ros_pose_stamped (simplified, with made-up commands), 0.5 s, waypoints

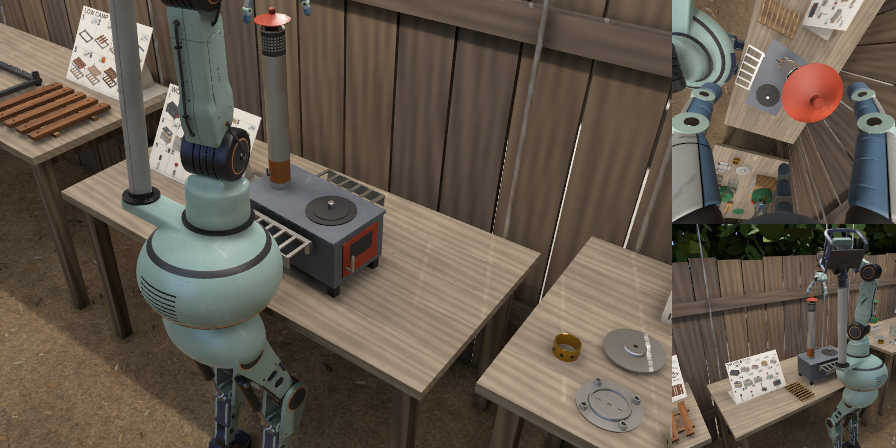R 292 89 1376, 7 5 -100, 99 -10 6, 142, tips 0 -82 146, 71 41 147, -71 41 147. Base. Camera -899 -1005 1902, 65 49 -58, 61 -79 0
pose: {position: {x: 0.2923, y: 0.0893, z: 1.3764}, orientation: {x: 0.739, y: 0.672, z: 0.040, w: 0.005}}
gripper: {position: 0.1421}
thumb: {thumb_x: 0.0000, thumb_y: -0.0816, thumb_z: 0.1463}
index: {index_x: 0.0712, index_y: 0.0413, index_z: 0.1466}
middle: {middle_x: -0.0710, middle_y: 0.0410, middle_z: 0.1467}
base: {forward: 0.0000, left: 0.0000, turn_left: 0.000}

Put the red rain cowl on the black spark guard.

pose: {position: {x: 0.2145, y: 0.0019, z: 1.3814}, orientation: {x: 0.740, y: 0.672, z: 0.038, w: 0.006}}
thumb: {thumb_x: 0.0000, thumb_y: -0.0824, thumb_z: 0.1465}
index: {index_x: 0.0711, index_y: 0.0414, index_z: 0.1467}
middle: {middle_x: -0.0705, middle_y: 0.0410, middle_z: 0.1465}
